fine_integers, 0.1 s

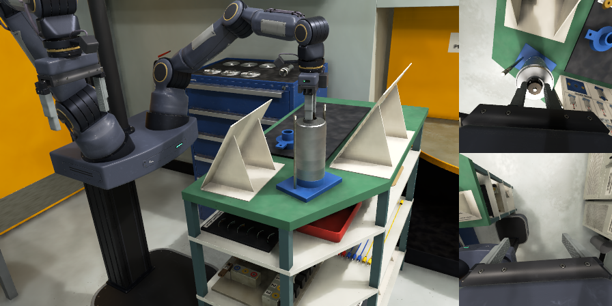R 343 -402 1217, 0 0 -100, 0 -100 0, 110. L 629 124 1084, 0 1 -100, -19 98 1, 35. Base. Camera 1024 -864 1453, -52 75 -42, 84 54 -7
34325,-40173,121683,-31405,22,33,11000,62929,12362,108397,3034,-31254,-119,3459,0,0,0

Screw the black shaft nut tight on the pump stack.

34330,-40169,121702,-31415,18,22,11000,62955,12313,108422,10880,-29420,12,3459,1,-2,1
